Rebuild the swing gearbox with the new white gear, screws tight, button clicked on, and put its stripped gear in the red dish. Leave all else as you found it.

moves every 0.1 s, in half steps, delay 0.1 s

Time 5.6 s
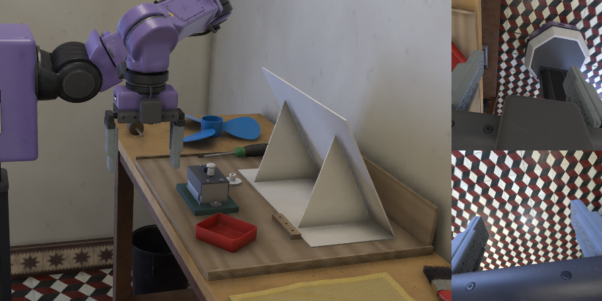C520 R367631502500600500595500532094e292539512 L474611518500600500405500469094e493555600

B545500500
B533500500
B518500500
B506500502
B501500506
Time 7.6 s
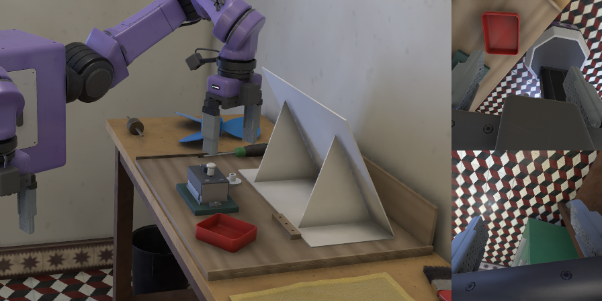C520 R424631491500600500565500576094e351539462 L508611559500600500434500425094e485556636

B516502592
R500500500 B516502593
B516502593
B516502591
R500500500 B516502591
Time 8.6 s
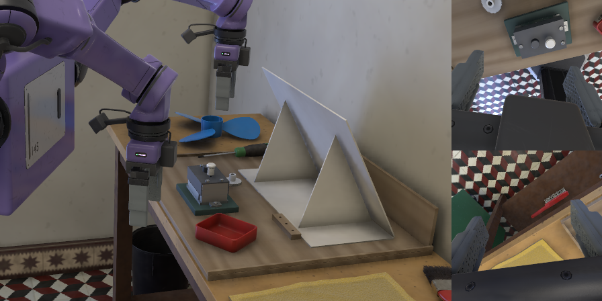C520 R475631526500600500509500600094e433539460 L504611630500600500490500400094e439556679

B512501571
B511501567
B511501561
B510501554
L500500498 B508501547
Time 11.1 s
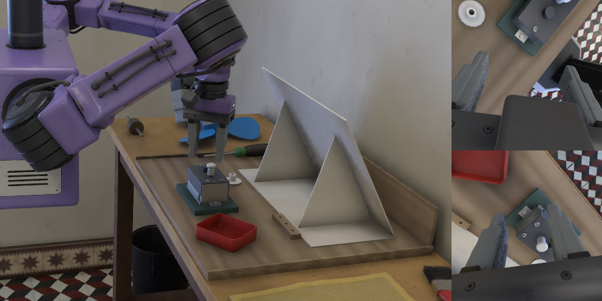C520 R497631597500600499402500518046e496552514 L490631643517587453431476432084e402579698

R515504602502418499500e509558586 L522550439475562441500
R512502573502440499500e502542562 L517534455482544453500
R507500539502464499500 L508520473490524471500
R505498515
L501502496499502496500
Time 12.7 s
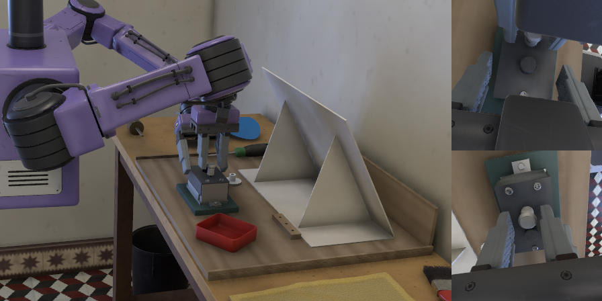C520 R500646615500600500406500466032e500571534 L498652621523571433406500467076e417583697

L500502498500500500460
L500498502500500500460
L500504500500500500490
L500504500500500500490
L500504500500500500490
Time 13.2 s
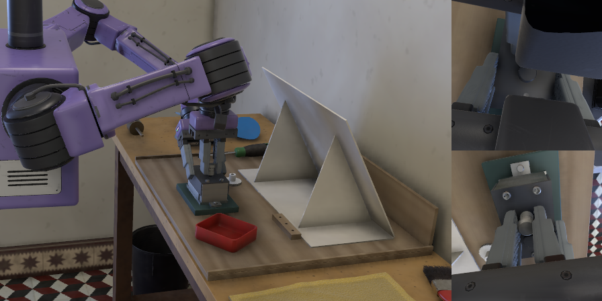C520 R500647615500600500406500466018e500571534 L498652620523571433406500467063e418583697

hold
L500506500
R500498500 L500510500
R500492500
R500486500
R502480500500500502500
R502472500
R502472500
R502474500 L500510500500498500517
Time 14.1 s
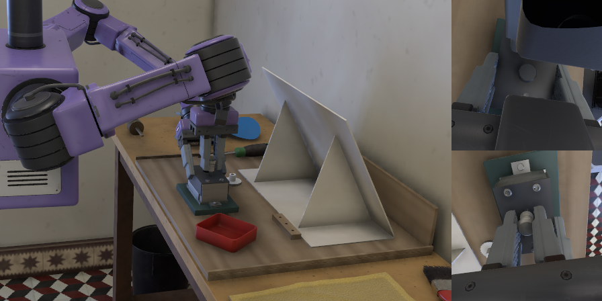C520 R500644615500600500406500466018e500569534 L498652620523571433405500467063e418583697

R505462495 L500506500
R512454484e501482480 L502498499
R529462453e511486451 L500492500
R549484421e520496423 L498492501
R572504393e523502399 L494480517
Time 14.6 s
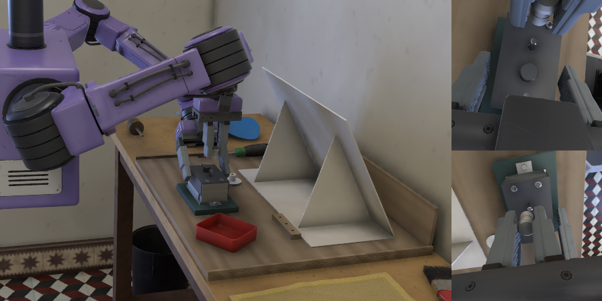C520 R502636613500600500406500466018e500566530 L498653621524570433406500467080e418583697

R583512380e521510390 L490464535
R587514374e516516387 L488448561503496507500
R583514373e509520389 L488448577505486515465
R585514372e501522391 L502468597513468534500
R585514374e495524398 L517492611519448552500
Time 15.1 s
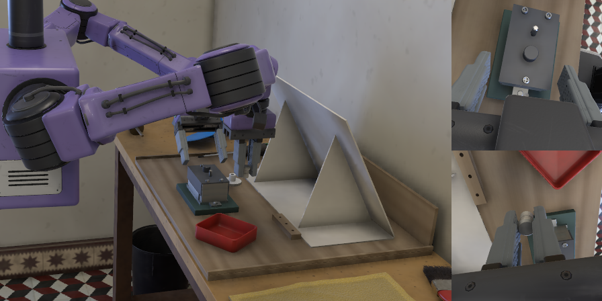C520 R519638588500600501406500466018e504568507 L496645629523572435407497464066e409583698

R580522383e492526412 L531512622524432563500
R569536399e493532431 L536518627528422564500
R547564431 L535522631531416561500
R526590461 L535520633532412555500
R509596486 L535520633536408547500
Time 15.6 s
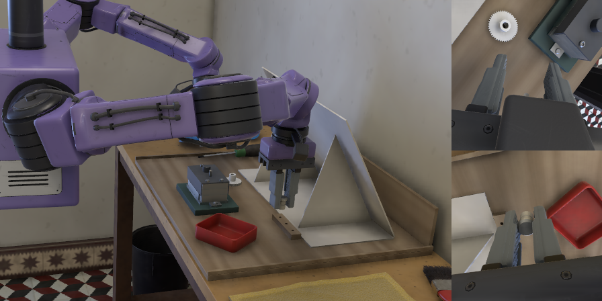C520 R536646564499600500406499466018e504576488 L501646658514591460448473419045e416572695

R503582497 L535518633538408542500
R502550500 L534516627539410534500
L531512616537416527500
L525508594533432518500e558476462
L519506568524448512500
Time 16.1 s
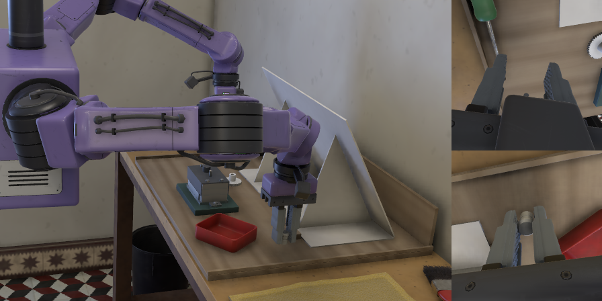C520 R537660563500600500406500466018e505581489 L507650683504599488510488401045e428563688

L511504540515470506500
L504502517
hold
hold
hold
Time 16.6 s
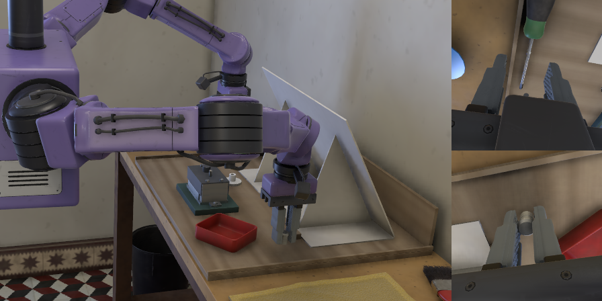C520 R537660563500600500406500466018e505581489 L510651692500600500533500406045e433562684

R500510500e501512496 L500520498500500500470
R500520500 L501540496
R500528500 L499558496
R500526500 L501556496
R500518500 L501546496
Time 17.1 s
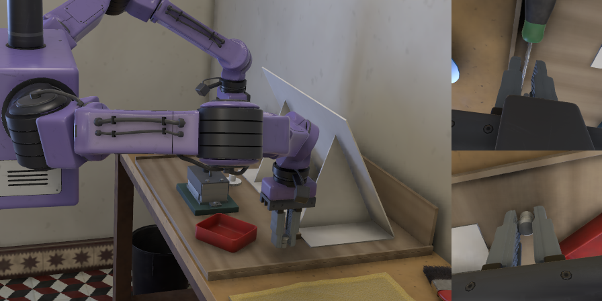C520 R537662563500600500406500466018e505583489 L510656691500600500533500406015e435563684

L500536498
L499530498
L498526500
L500518500
L500508500
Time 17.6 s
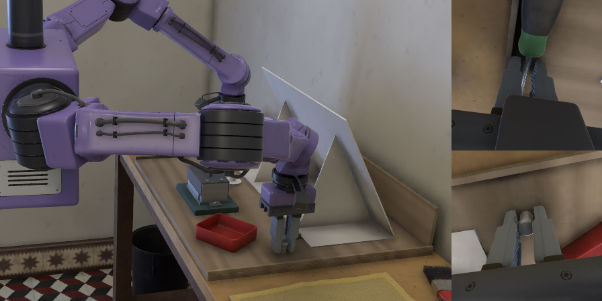C520 R537665563500600500406500466018e505584489 L510664691500600500533500406015e438567684

hold
hold
hold
R500500500500500500518 L500500500500500500485
hold
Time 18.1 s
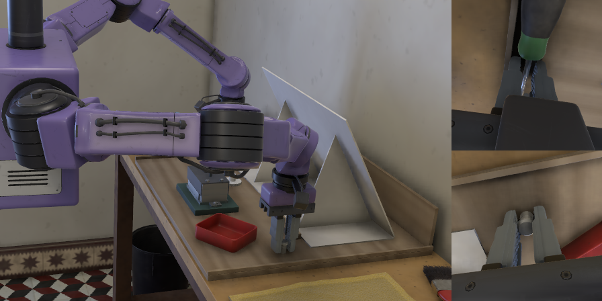C520 R537664563500600500406500466018e505584489 L510666691500600500533500406015e438567684

hold
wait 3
R498494500
R500470500
R500442500 L500496500
R500414502502504500500e489462487 L501476496e489492504
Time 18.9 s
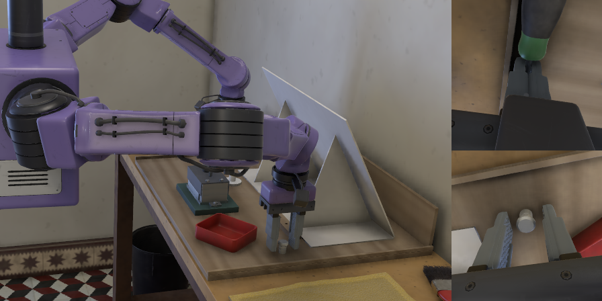C520 R537662563500600500406500466036e505583489 L510666691500600500533500406005e438567684

R493402504506512501500e486458482 L501450494e483480502
R481394510513534505500e480458473 L498428489e473468500
R467390517522558511518e476456464 L489416487e467460499
R457388525532580520500 L470406487e448456504
R450384529537594527500 L455398483498504500500
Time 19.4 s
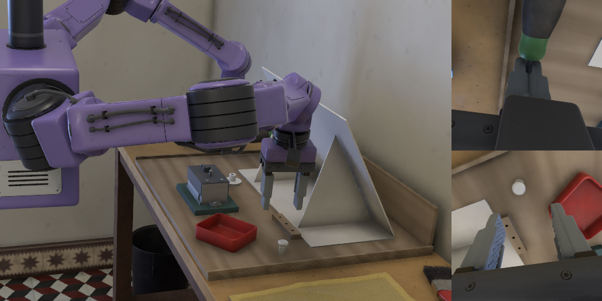C520 R533640565497600509401498489054e502574485 L509653689500600500533500406005e435563684

R447384533537600535500 L451408464494514501500
R445380534535600543500 L461424440486530499500
R445380532535598551500e461470456 L479446403476550498500
R447382533534594555500e463478456 L495460372468568495500
R450386531531588561500e464484459 L504468351463580489500
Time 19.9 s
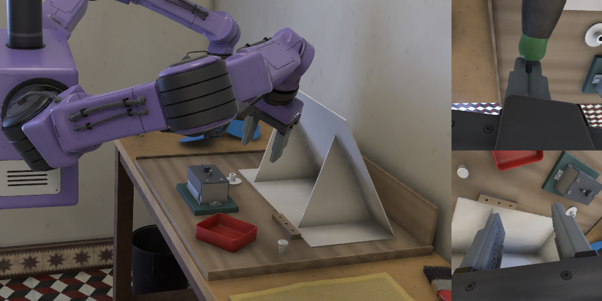C520 R521614572488590541423465553054e494565474 L501636677501600491514491401005e422556686

R454392528527580560500e468484468 L506470343461584483500
R462410524522562554500 L506470343460584478500
R471432518515544540500 L508470344459582474500
R483464510509524525500 L507470344458580468500e530532505
L510470342459578464500e534536504
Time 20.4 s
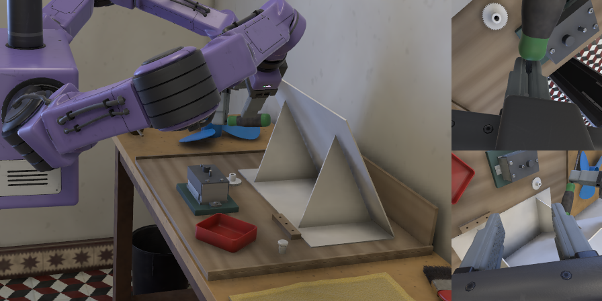C520 R513594577482576563476435572054e487562467 L503629644500593463452468418005e424560687

L508468344458574459500
R500500500 L507466346459572456500
L506468351459566454500
L505470364464558453500
L504476392470546460500
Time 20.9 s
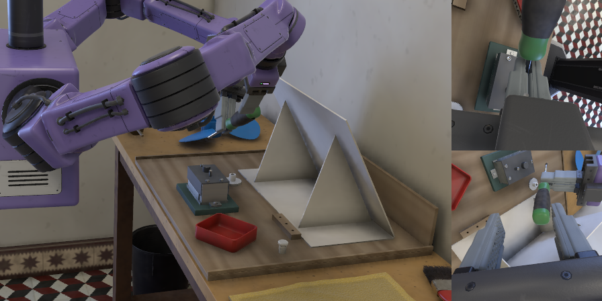C520 R512593577482575564480433572054e487561467 L505623611500579438410474467005e433566687

L504482421478532470500
L502490455486518482500
hold
L499498496
hold
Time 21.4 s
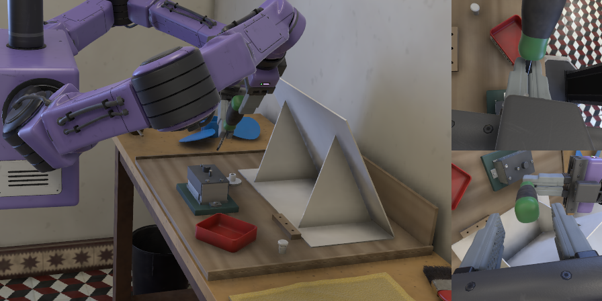C520 R512593577482575564480433572054e487561467 L506620597500570429402487487005e438570685

hold
R497514514500502502494
R494530527
R488548542499504504500
R487554548
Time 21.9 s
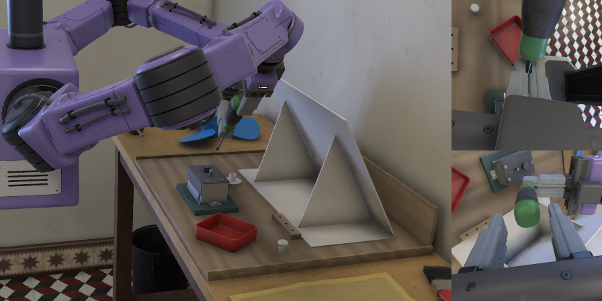C520 R512596580482575564481433572048e488561468 L506620597501570429402487487005e438570685

R487550546
R489542539500502502500
R491534531
R493530523
R494518515
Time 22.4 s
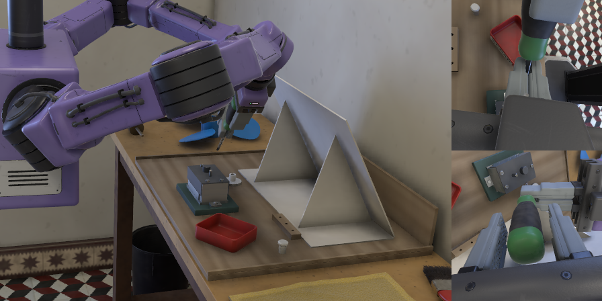C520 R509606589481575564483433573048e492561474 L506620598501570429402487487005e438570685

R498508508500500500460
R500502502500500500460
R500500500500500500469
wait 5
L500500500500500500521
hold
hold
hold
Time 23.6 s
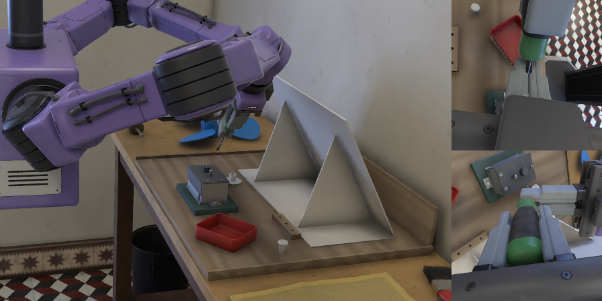C520 R509608590481575564483433573030e492561476 L506620598501570429402487487005e438570685

hold
hold
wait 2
L500496502
L500482516
L500468535
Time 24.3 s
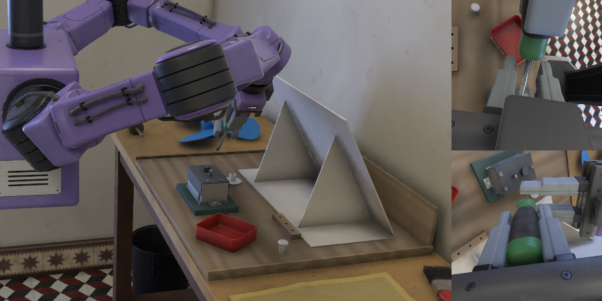C520 R509608590481575564483434573030e492561476 L506620598500570429402487487026e438570685

L495464556e469504519
L490474570504498499540e459508525
L481506584507496497540
R499500504 L472536596512494494538
R493498521491500496500e505482530 L463564604513494495500
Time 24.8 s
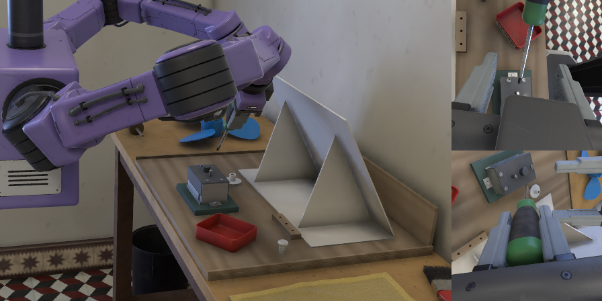C520 R509608590481575564483433573030e492561476 L504615611503572430402489485078e431571690

R483496545477500493500e509458568 L463574608513492495500
R471492580461498489500 L462580610515492495500
R464488602450498486500 L462580612516492493500
R460486620442498483500 L461576606514492493500
R459482622439500480500e450438723 L463570598514492493500
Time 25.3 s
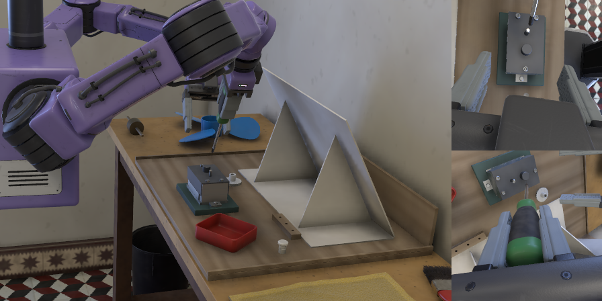C520 R504607604486589544479454586030e493550494 L496632635510578439403495478078e414579697

R457484622441500480500e437472726 L469556579512492494500
R458486611444500483500e430508714 L478542559
R466502586458498488500 L488524532504498499500
R479520557471498491500e464540613
R491540529e496538554
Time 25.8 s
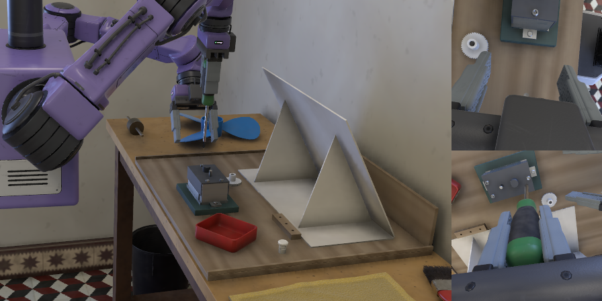C520 R495605628498600504475496597030e480545540 L490642649515581444403500474078e401587699

R498546510495500497500e512530521
R500534500
hold
R500504500
hold
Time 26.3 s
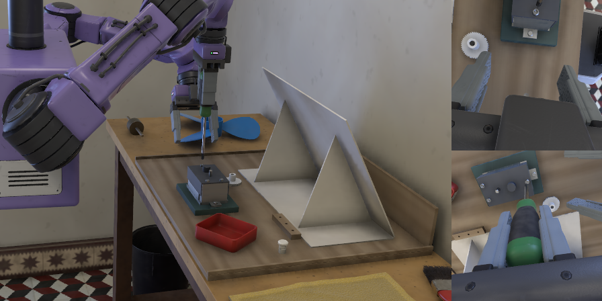C520 R494612630500600500475500597030e480550547 L490642649515582444403500474078e401587699

hold
hold
hold
R498506500
R498514500
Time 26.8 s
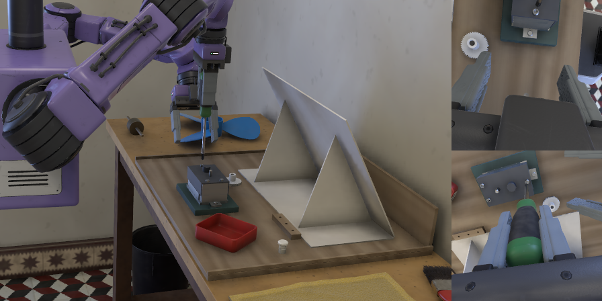C520 R495612630500600500474500597030e480551547 L490642649515582444403500474078e401587699

R498522500
R500524500500492500500
R500518498500454500500
R500508498500410500500
R500504498500376500500e537536490
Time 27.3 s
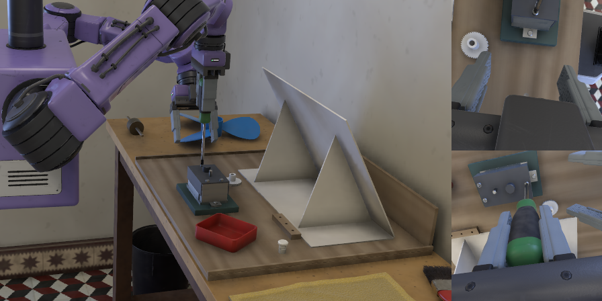C520 R494616630500600500462500592030e481552547 L490642649515582444403500474078e401587699

R500504498500364502500
R502504499500362502500
R502504499500362502500e534546496
R500504500500364500500
R500504500500364500500e529552499
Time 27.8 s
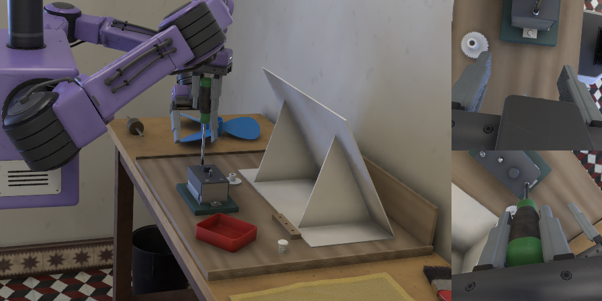C520 R494616630500600501400500507030e489561546 L490642649515582444403500474078e401587699

R502504500500364500500
R502504499500362500500e524554502
R502504500500362500500
R502504500500362500500e517556506
R502504500500362500500
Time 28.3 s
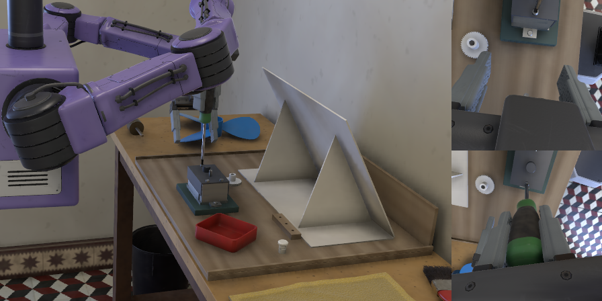C520 R495615630500600500434500425030e493569546 L490642649515582444403500474078e401587699

R502504500500362500500
R500504500502362500500e509550506
R500504500502364500500
R500504500502364500500e505554513
R500504500500364500500e502540511
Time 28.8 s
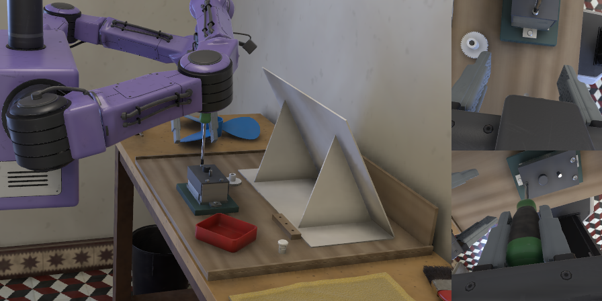C520 R495615630500600500531500405030e495579548 L490642649515582444403500474078e401587699

R500504502500362500500e499524504
R500504502500362500500e498508500
R500504500500362502500e500504502
R500504500500362502500e500502498
R500504500500362502500
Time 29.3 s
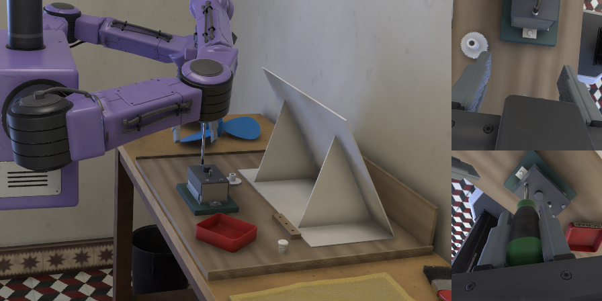C520 R495615630500600500597500477030e495584550 L490642649515582444403500474078e401587699

R498504500500362500500
R498504500500362500500
R498502500500372500500
R500490500500418502500
R500478500500476502500
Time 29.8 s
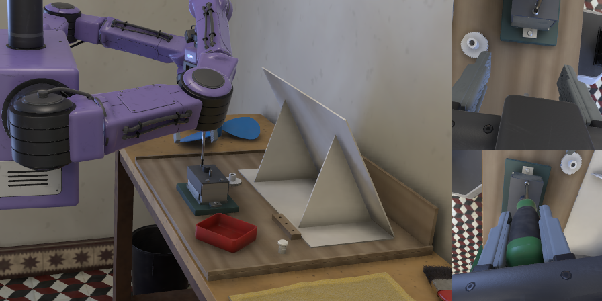C520 R494615630500600500572500570030e494588551 L490642649515582444403500474078e401587699

R500476500501548502500
R498484500500600500500e502458490
R500494498500630500500e504456484
R500498498500640500500
R502498499500640500500e499452485
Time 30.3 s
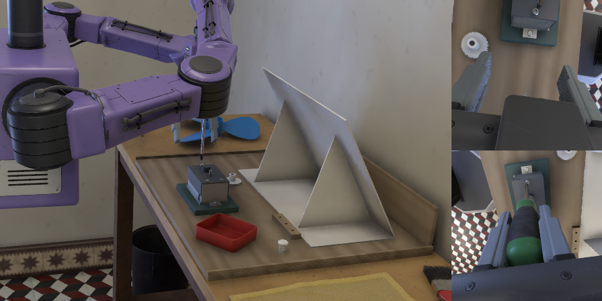C520 R494612630499600500599501516030e494580550 L490642649515582444403500474078e401587699

R502498499500642500500
R502498500500640500500
R500498498500640500500e492454490
R500498498500640500500
R500498498500642500500
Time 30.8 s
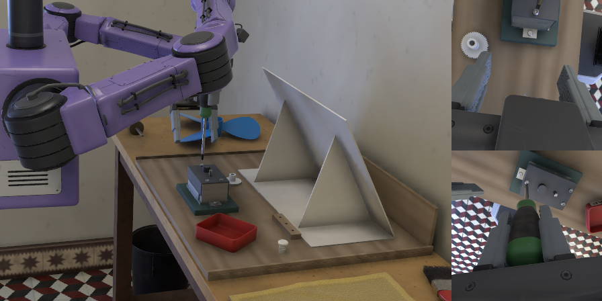C520 R495612630500600500570500429030e493571547 L490642649515582444403500474078e401587699

R500500498500642500500e482452498
R500498498500642500500
R499498498500640500500e480462497
R499498498500640502500
R498500500500640502500e477466503
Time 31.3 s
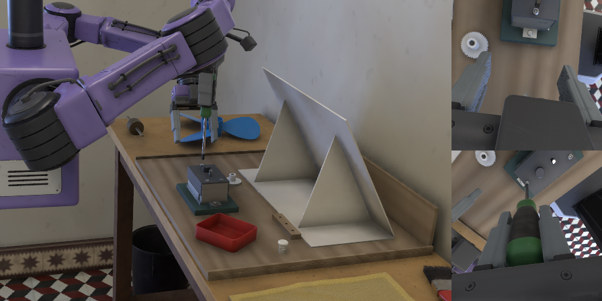C520 R495612630500600501461501408030e488560546 L490642649515582444403500474078e401587699

R500500500500640502500
R500498500498640500500
R499498498498642500500e466462506
R499498498500642500500
R498500500500642500500e472476506
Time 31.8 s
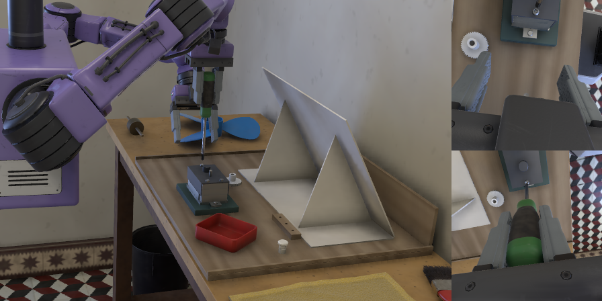C520 R495612630500600500402500480030e482553547 L490642649515582444403500474078e401587699

R500500500500640500500e480486506
R498500500500640500500e491494504
R500500500500640500500e498498501
R498502500500640500500e502502500
R500502500500640502500e504506501
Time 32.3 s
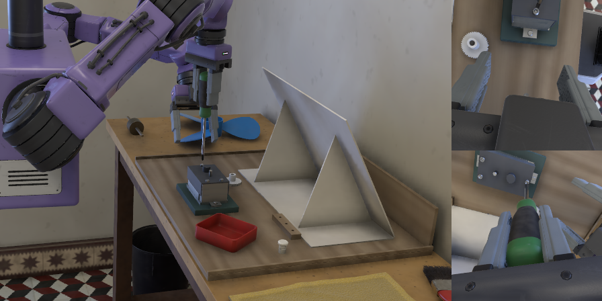C520 R494612630500600500435500576030e479549548 L490642649515582444403500474078e401587699

R500502500500640500500e504504501
R500502500500642500500e502502500
R500502502500642500500e500500502
R500502502500642500500e500502502
R500500500500634500500e500500502
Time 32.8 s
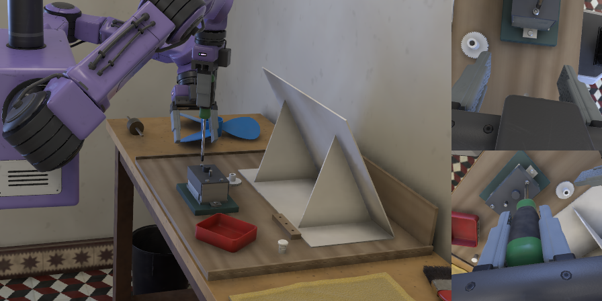C520 R494613630500600500545500589030e479550548 L490642649515582444403500474078e401587699

R500500500500594500500
R500500498500548500500
hold
hold
R500498500
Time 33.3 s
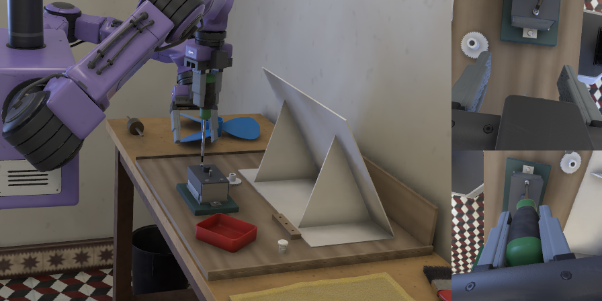C520 R495613630500600500577500564030e479550548 L490642649515582444403500474078e401587699

hold
R500500500
R498504500500502498500
R498512500
R498518500500494498500
R500516500500452500500e522518495
R500508500500406500500e535530490
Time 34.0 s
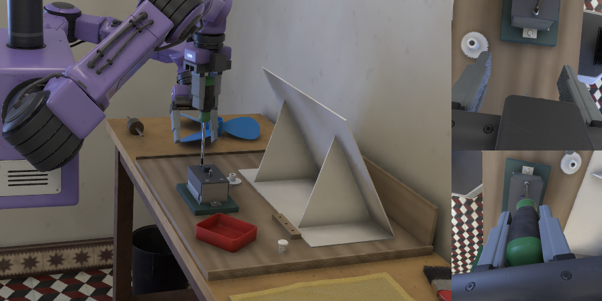C520 R494615630501600500576499565030e478550548 L490642649515582444403500474078e401587699

R500504500501370502500e544540488
R500504498501358502500
R500504498501356502500e540542489
R500504500500356500500
R500504500500356502500e536552496
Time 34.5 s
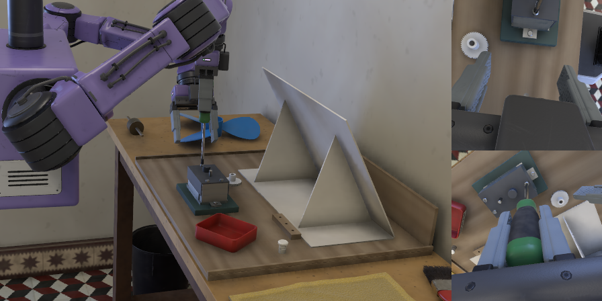C520 R494615630501600501481500598030e487558546 L490642649515582444403500474078e401587699

R500504500500354502500
R500504500500354502500e530554497
R500504500501356502500
R500504500501356502500e524558502
R500504500500356502500
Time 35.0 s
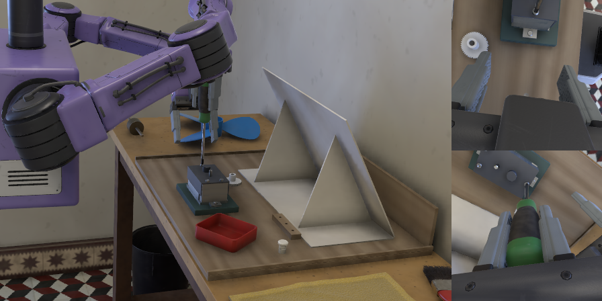C520 R494615630501600500408500539030e492566546 L490642649515582444403500474078e401587699

R500504500500354502500e517562508
R500504500500356502500 L500500500
R500504500500356502500e508560508
R500504500501356502500
R500504500501356502500
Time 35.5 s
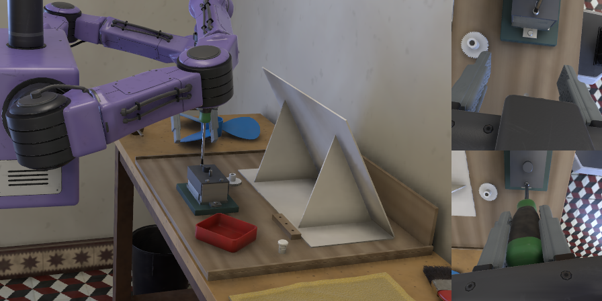C520 R494615630500600500422500437030e495577548 L490642649515582444403500474078e401587699

R500504500500356502500
R500504500500356502500e499522504
R500504500500354500500e501508504
R500504500500354502500e500500498
R500504500500356500500e501500502
